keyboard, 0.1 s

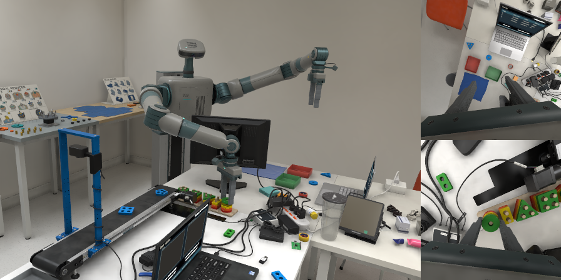R 112 666 1436, 0 100 0, -51 0 86, 50. L 565 274 1830, 0 100 0, 1 0 -100, 84. Base. Camera 732, 1 26 96, 100 -5 0

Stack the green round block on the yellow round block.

R> f3 x10
